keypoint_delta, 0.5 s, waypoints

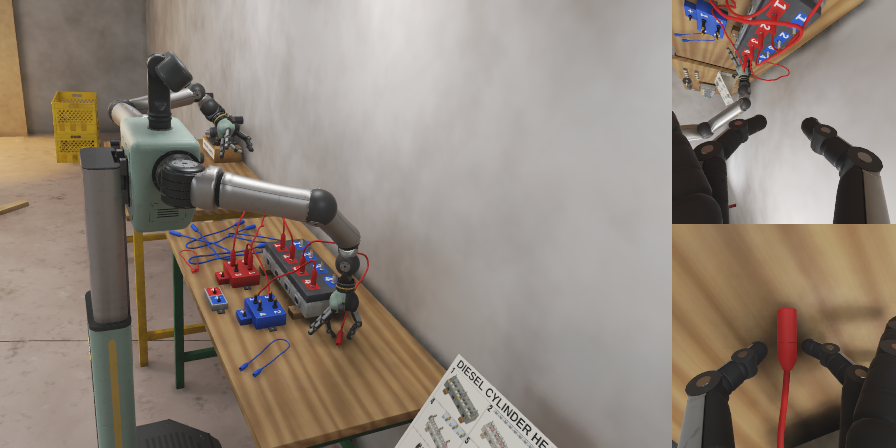R 109 1002 1529, 1 99 -17, -100 2 7, 33, tips 0 -26 145, 23 97 134, 0 25 146, -23 96 135. L -297 593 2120, 69 54 -49, 58 0 82, 34, tips 0 27 145, 23 -103 129, 0 -25 147, -23 -103 129. Base. Camera 1026, 3 38 92, 100 -9 0

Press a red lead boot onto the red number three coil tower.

R500472500504499499495499500t500499500i500506494m500501500r500506494 L500500500497500496502500503t500500500i500500500m500500500r500500500 B500500500
